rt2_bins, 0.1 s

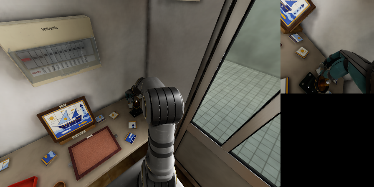R 484 -146 157, 0 0 -100, 100 9 0, 12, tips 13 27 104, 20 50 105, 6 52 105. Base. Camera 8 110 699, 61 -43 -67, -58 -82 0

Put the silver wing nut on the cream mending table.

0 127 141 118 129 129 133 255 129 128 128 128 128 128 127 127 128 128 128 128
